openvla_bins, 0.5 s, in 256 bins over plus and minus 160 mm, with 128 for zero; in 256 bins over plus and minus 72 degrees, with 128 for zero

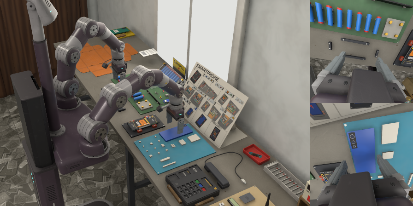R 104 121 2104, -1 82 58, 51 50 -70, 92. L -204 -126 2298, 0 82 58, 46 51 -72, 94. Base. Camera 1354, 0 -82 -58

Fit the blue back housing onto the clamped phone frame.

132 138 130 128 130 130 249 128 128 128 128 128 128 255 128 128 128
